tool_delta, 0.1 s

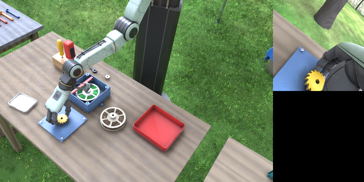R -294 988 697, 0 100 0, -60 0 -80, 45, tips 19 24 149, 30 89 150, 8 89 150, -13 49 72. Camera 1021, 6 74 67, 100 -7 0

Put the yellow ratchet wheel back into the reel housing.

R500500496500500500486t500510498i499495499m500495499r500501497
